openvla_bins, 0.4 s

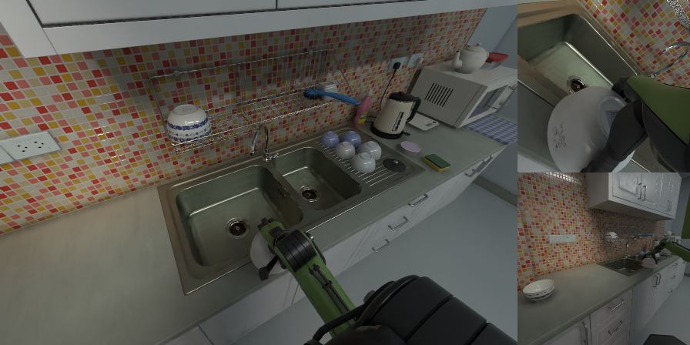R 47 234 664, 15 65 74, -44 -63 64, 96, tips 16 -15 120, 21 121 114, 3 120 116, -13 115 116. Base. Head -29 43. Camera 702, 0 -73 -68

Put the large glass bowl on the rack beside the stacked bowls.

124 117 126 128 130 130 255 127 128 128 128 128 128 128 128 128 128 128 128 128 128 128 128 128
